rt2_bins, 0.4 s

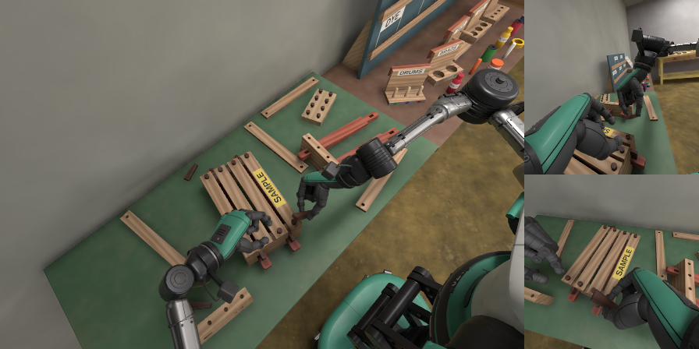R 449 79 181, -21 54 -82, 95 -9 -31, 4, tips 15 35 124, 15 63 125, 6 45 64, -10 41 57, -22 41 52. L 471 194 222, -26 -58 -77, -50 76 -41, 12, tips 15 -28 124, 15 -66 125, 6 -44 74, -10 -40 66, -21 -39 59. Base. Camera 291 325 828, 41 -32 -85, -68 -73 -6

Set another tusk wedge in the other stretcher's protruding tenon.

0 133 153 132 177 131 160 255 128 128 128 128 128 128 128 128 128 128 128 128 128 128 128 128 128 128 128 128 128 223 128 128 128 128 128 128 128 128 128 128 128 128 128 128 128 128 128 128
